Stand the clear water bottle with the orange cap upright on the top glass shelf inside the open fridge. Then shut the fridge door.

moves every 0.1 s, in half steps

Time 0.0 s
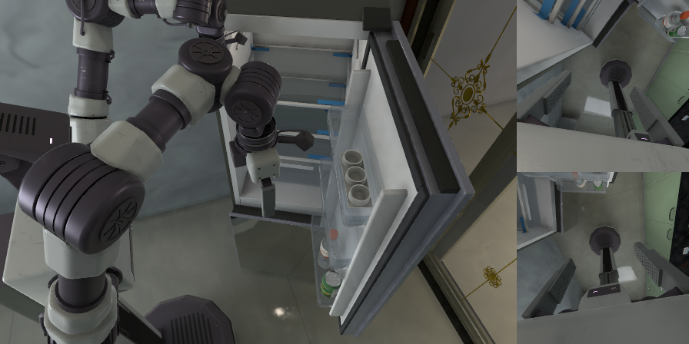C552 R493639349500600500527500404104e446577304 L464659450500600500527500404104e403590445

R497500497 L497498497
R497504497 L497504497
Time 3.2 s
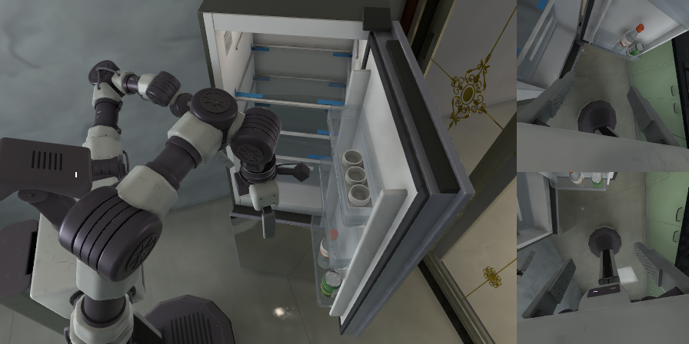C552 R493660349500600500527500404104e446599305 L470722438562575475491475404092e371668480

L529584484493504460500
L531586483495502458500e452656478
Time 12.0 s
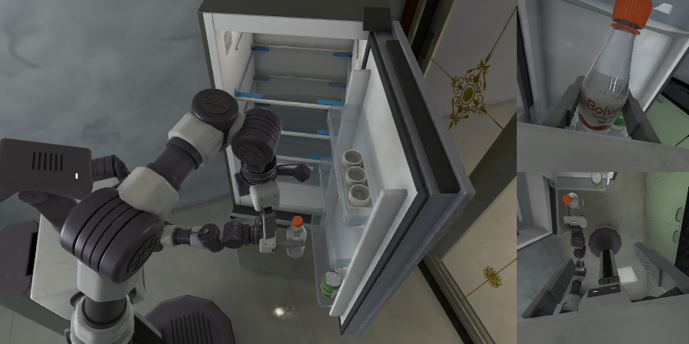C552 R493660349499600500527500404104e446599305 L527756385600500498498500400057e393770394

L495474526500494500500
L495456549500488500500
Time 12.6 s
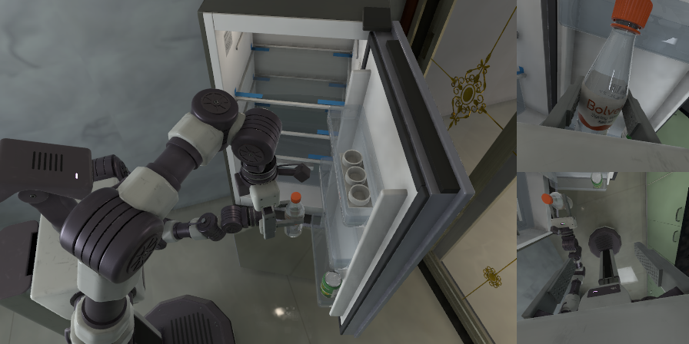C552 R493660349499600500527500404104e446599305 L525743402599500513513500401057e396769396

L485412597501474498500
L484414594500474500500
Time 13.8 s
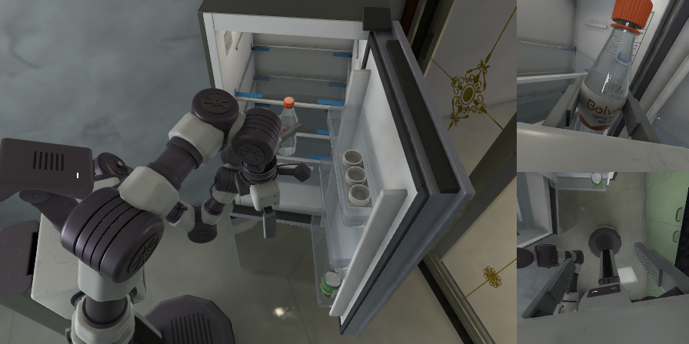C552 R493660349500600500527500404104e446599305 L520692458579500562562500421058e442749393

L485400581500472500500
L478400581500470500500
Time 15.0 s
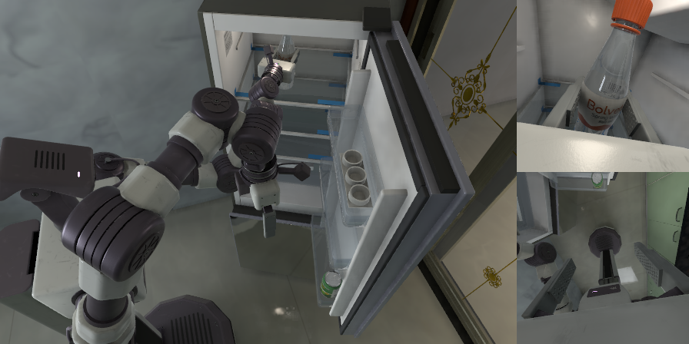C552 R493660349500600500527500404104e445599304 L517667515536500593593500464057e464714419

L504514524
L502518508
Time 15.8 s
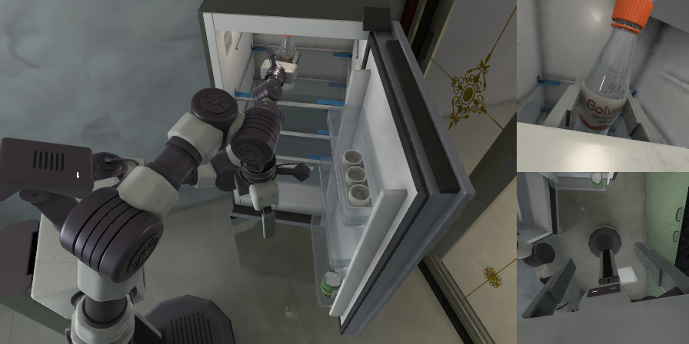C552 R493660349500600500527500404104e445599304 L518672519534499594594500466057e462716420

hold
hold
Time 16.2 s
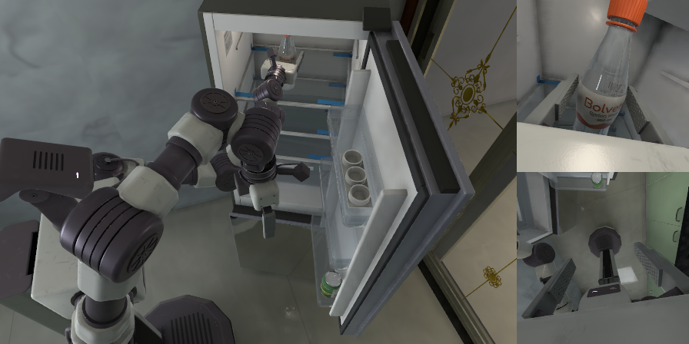C552 R493660349500600500527500404104e445599304 L518672519534499594594500466084e462716420

hold
hold
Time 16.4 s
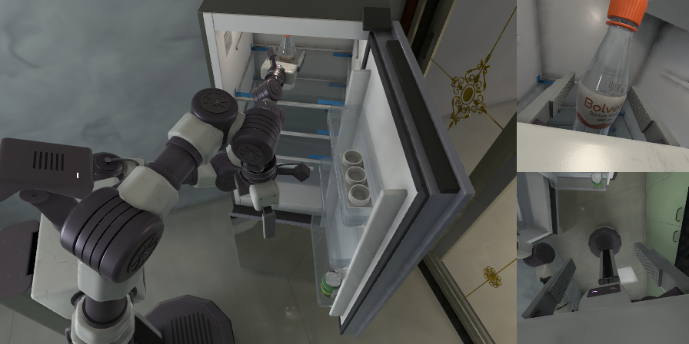C552 R493660349500600500527500404104e445599304 L518672519534499594594500466092e462716420

hold
L495496489
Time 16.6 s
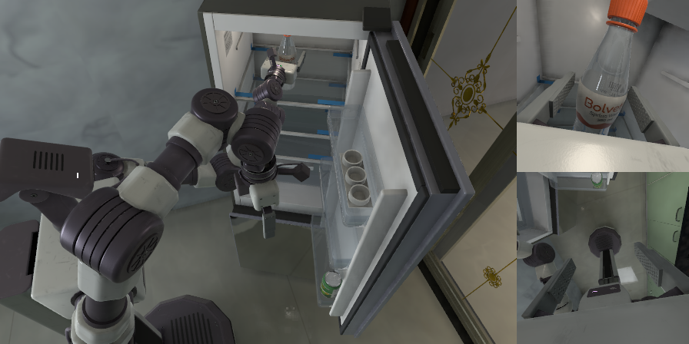C552 R493660349500600500527500404104e445599304 L518672519534500594594500466092e462716420

L491496474
L486496448
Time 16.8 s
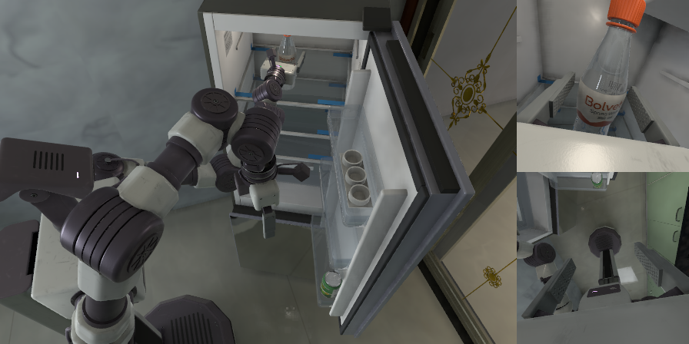C552 R493660349500600500527500404104e445599304 L518672517534499594594500466092e462716419

L479496425
L476494403
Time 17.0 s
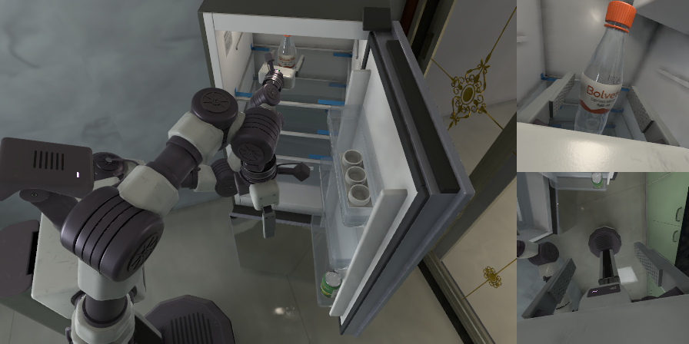C552 R493660349500600500527500404104e445599304 L516672511534499594594500466092e462719416

L470492390500498500500
L470494390
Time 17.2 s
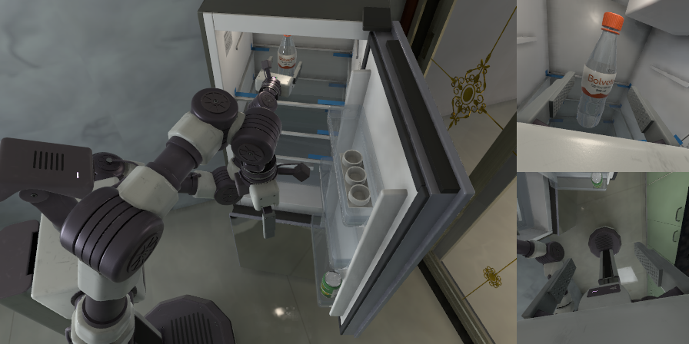C552 R493660349499600500527500404104e445599304 L513672500534499594594500466092e463721409

L471494400
L476496420
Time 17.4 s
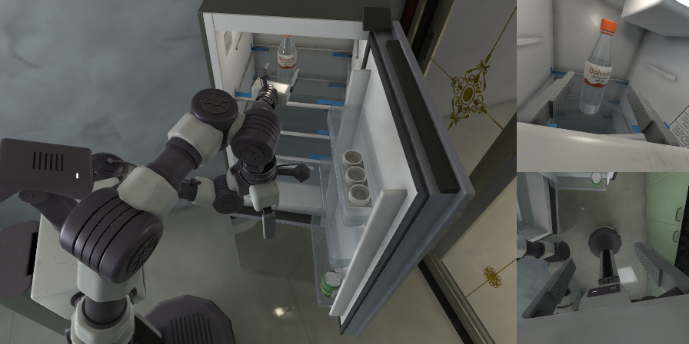C552 R493660349499600500527500404104e445599305 L511672490534499594594501466092e463723402

L482496443
L489498466
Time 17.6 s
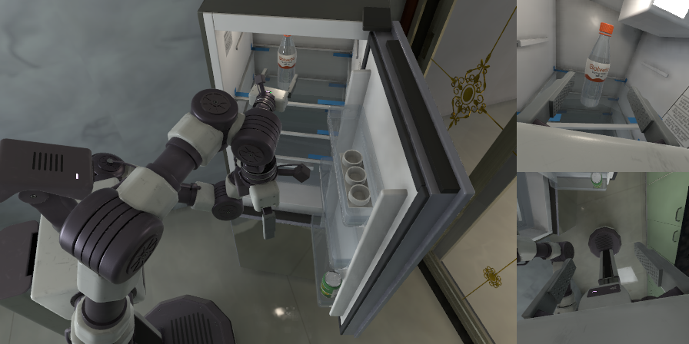C552 R493660349499600500527500404104e445599305 L509671484534499594594500466092e463723398

L493498483
hold
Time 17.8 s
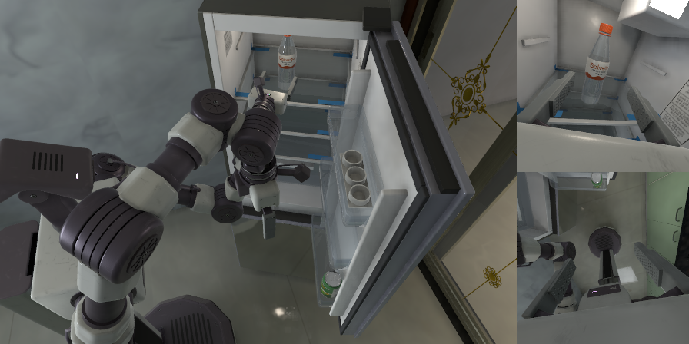C552 R493660349500600500527500404104e446599305 L509671482534499594594501466092e463723396

hold
R510500491504500499460 L494512493500502500500
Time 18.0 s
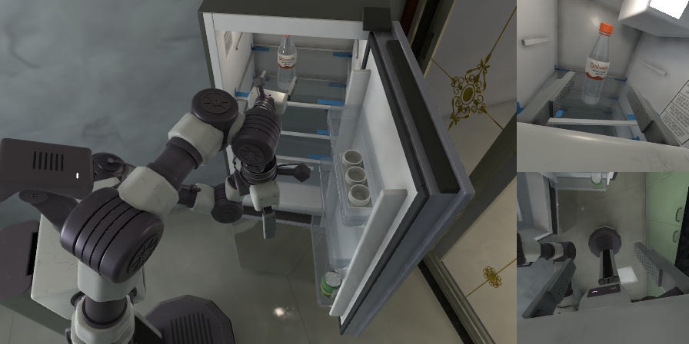C552 R493660349500600500527500404104e446599305 L509671482534499594594500466092e463723396

R526502482506500498460 L490528486502504501500
R549506468512500497460 L483554478507508504500
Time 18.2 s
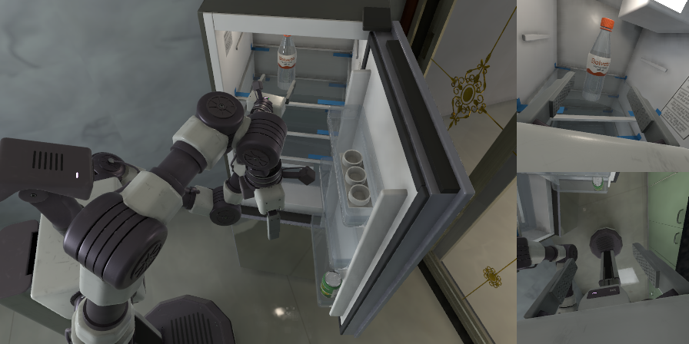C552 R497660347500600502527502404094e447599302 L507675481535499594594501465092e462726395

R567508457515500496460 L479570470510512506500e437590497
R585512448521500494460 L471592462510516508500e414608497
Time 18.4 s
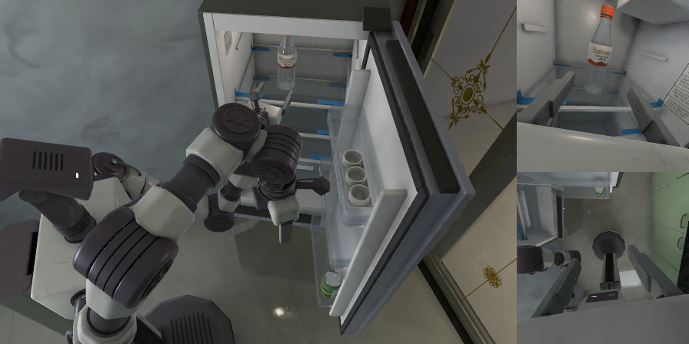C552 R504661343501600509527508404076e451600297 L505683478540497592592505460092e456735394

R594516443523500494460 L468596457510518508500
R596518441525500493460 L463604456509520510500
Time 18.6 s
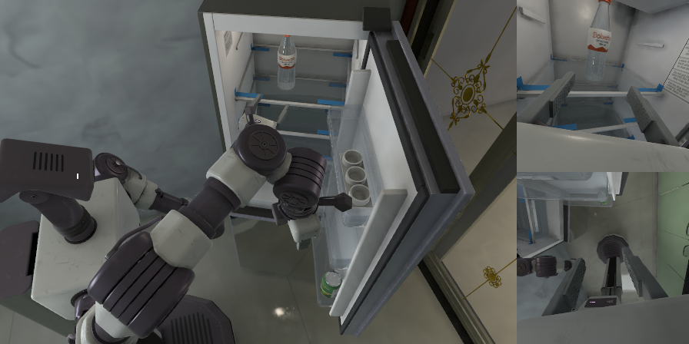C552 R514663337503599517527515405058e457603290 L502693474546495589589509455092e447745394

R600520440525502491460 L459606457509522512500
R598522442526502491460e562552429 L455606456508522512500
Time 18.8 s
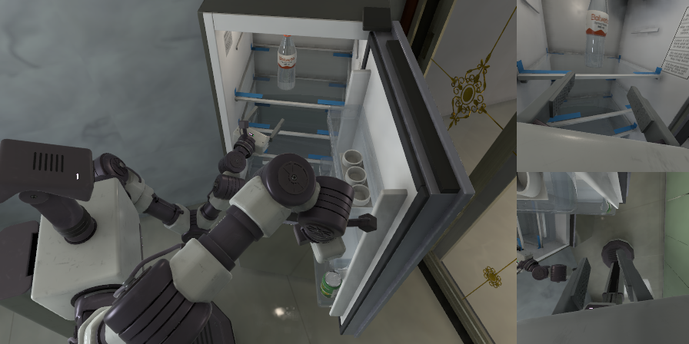C552 R524665331506597525527522406040e462607283 L499704469553494585585514449092e434755393

R596524443526502489460e565560433 L453604457506522513500
R599528444528502488464 L452604455502522514500
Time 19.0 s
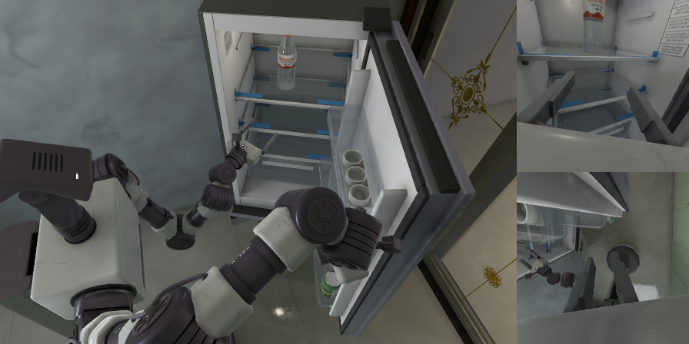C552 R534668325509594534528530409022e468612275 L494714465559496581580519443092e419763393

R599528446527502486500 L452602455502522516500
R602532447529502486500e552572448 L449604452501522518500
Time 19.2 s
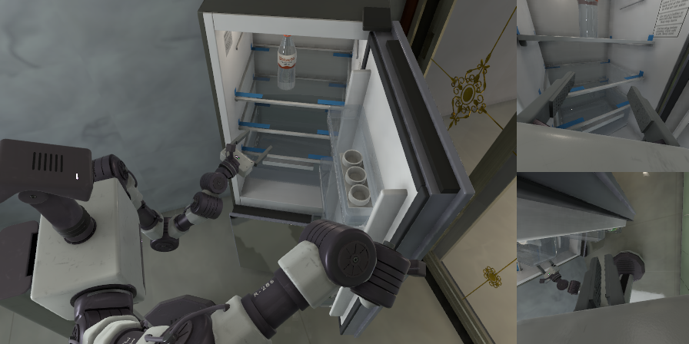C552 R544671320513590542528538412004e473618269 L490724460565499576574523437092e405768393

R601532452529502486500 L448602452499520519500
R603536459531502483500 L441602452497520519500e356504521
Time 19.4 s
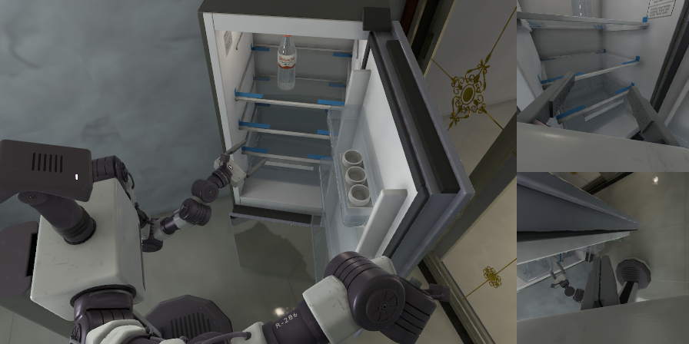C552 R554675315517584551530545416000e478625265 L484734455570504572568527432092e390770394

R608536470532502481500 L440602454495520520500
R610538486534502480500 L434602456494520522500
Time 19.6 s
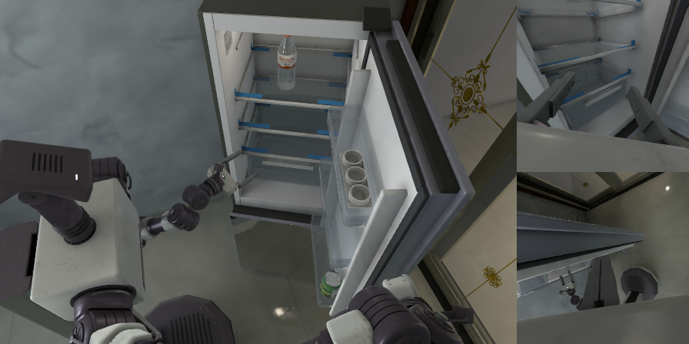C552 R565679312522577560532552421000e482633262 L478744450574510566561531427092e375769397

R608538501536500480500 L433598458494518522500
R605540521535500478500 L427598460494518522500
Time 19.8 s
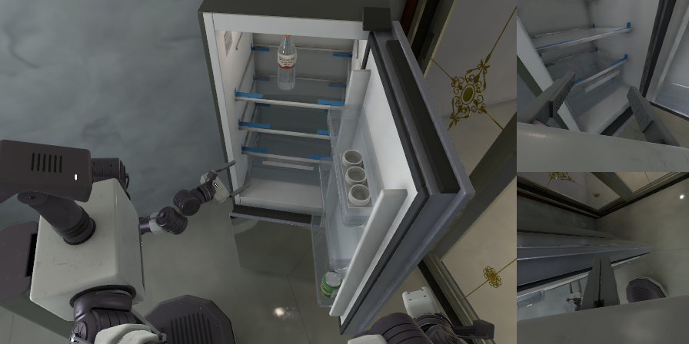C552 R576683312526568568536559428000e488641263 L472754446577517562554534423092e362767399

R595538536537500477500 L427594462492518523500
R580538551537498477500 L419592462492518525500
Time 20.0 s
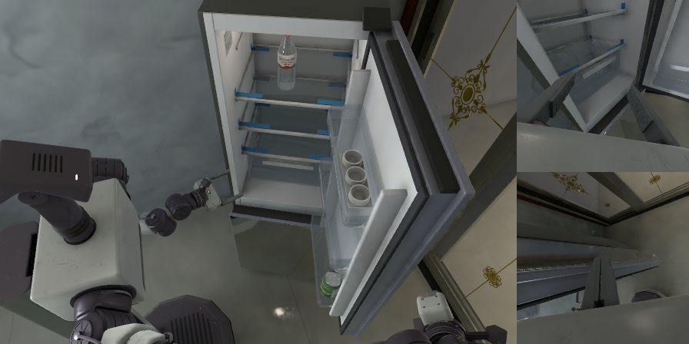C552 R585687315531558576540564435000e493650265 L465763442579525556546536419092e350762402

R561538558537494477500 L415588461490518525500
R534538565538492479500 L408586459490518525500
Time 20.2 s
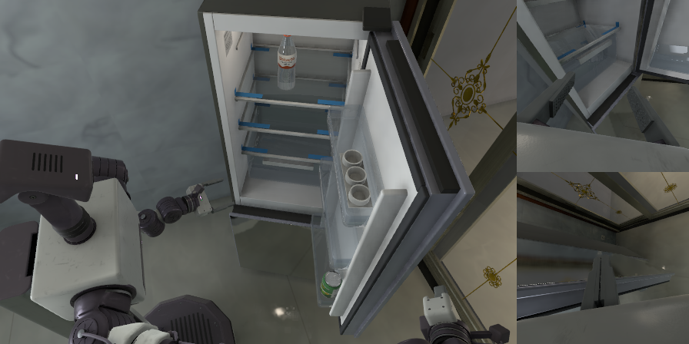C552 R591691320532546583546568444000e497660268 L456772438580533551538537415092e339756405

R508534566536488482500 L408580459490518525500
R480526562532486487500 L411568464490516525500e431432544
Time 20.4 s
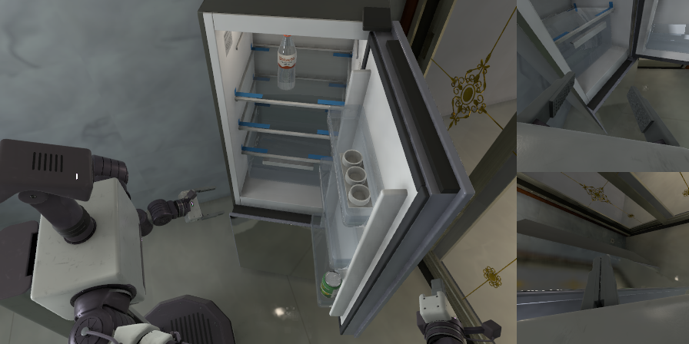C552 R591695326531534589552572454000e498668268 L447780434579542545530537412092e330749409

R460516552526484491500 L425554469492514523500e451442540
R455508539517486495500 L445538480494510516500e469458529
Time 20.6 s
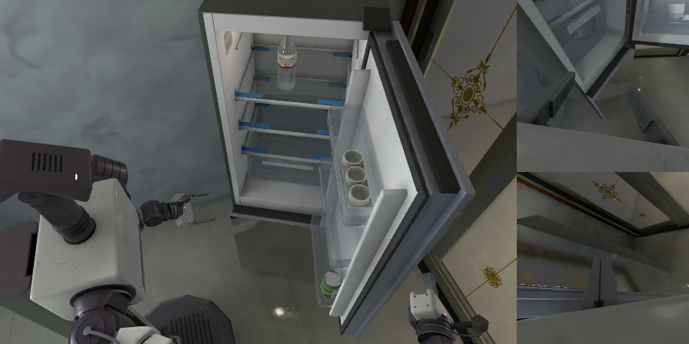C552 R588697331528527592556574462000e498674265 L440784431578549540523537410092e324742413

R461502525512488497500 L463526487496506509500e482474517
R475498513 L482512495e494488510
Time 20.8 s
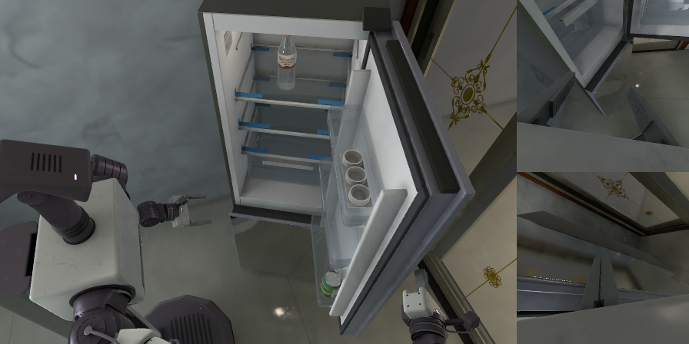C552 R585697333525524594558574466000e497677262 L437787430577551538521536409092e322739415

hold
R495496504 L498500501
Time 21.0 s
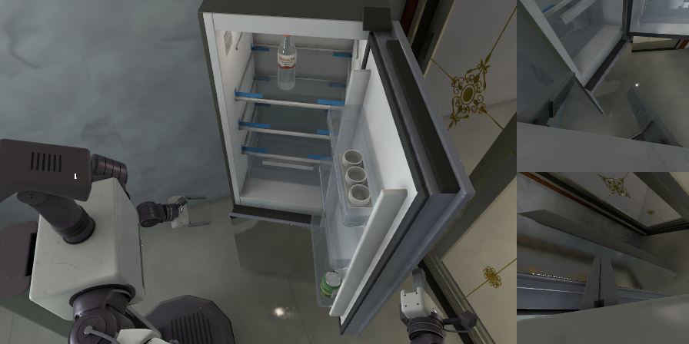C552 R584697333524523594558574467000e497677261 L437787430577551538521536409092e321739416

hold
hold
hold
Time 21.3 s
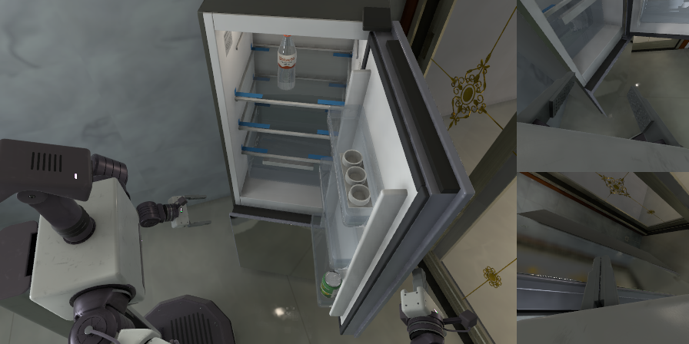C552 R584697333524523594558574467000e497677261 L437787430577551538521536409092e321738416

hold
R494496502
R494494502
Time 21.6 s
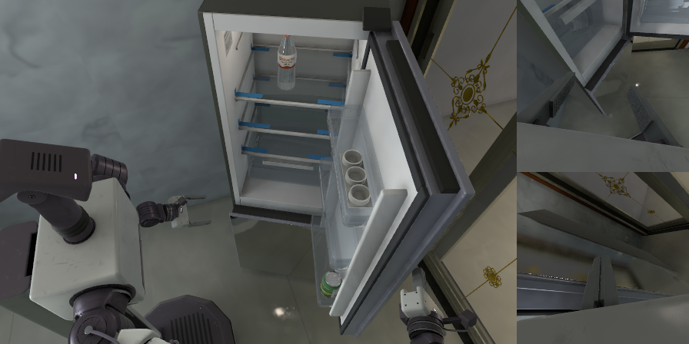C552 R584697333524523594558575467000e497677261 L437787430577551538521536409092e321738416

R494494500
hold
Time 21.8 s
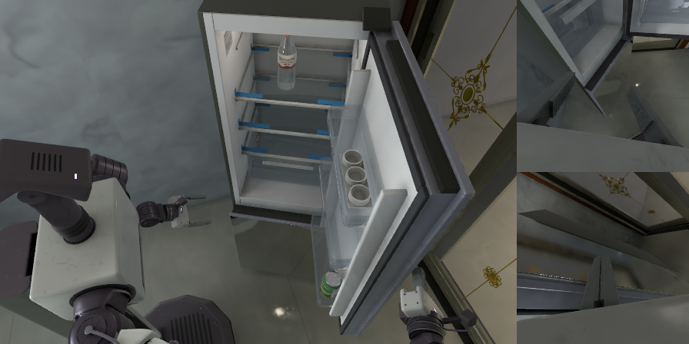C552 R584696333524523594558575467000e497677260 L437787430577551538521536409092e321738416

hold
hold
R485500506500496500500
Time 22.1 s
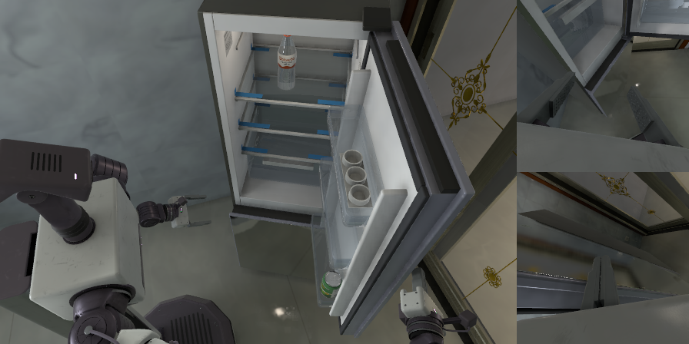C552 R584696333524523594558575467000e497677260 L437787430577551538521536409092e321738416

R472502510500492500500
R453502509502488499500
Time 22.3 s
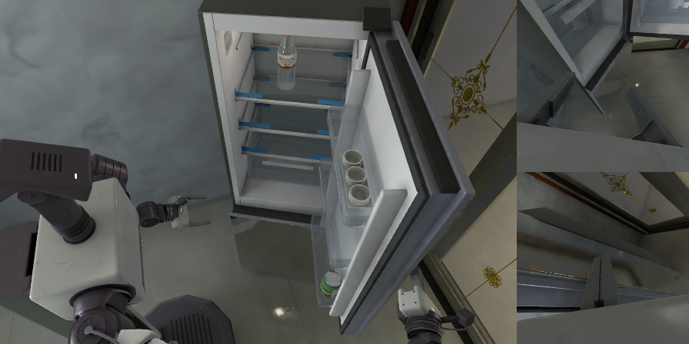C552 R581697334522523595559575468000e496677259 L437787430577551538521536409092e321739416

R439500506504488499500 L498498501
R421500507506484500500
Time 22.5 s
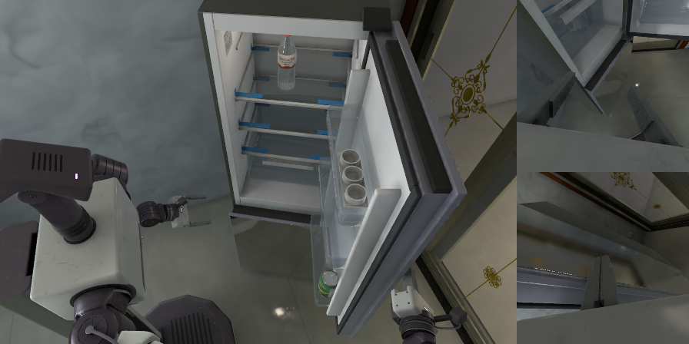C552 R577697335518522596560575471000e495678255 L437787430577551538521536409092e321738416

R407498509507482502500
R392498513507478502500e468514442
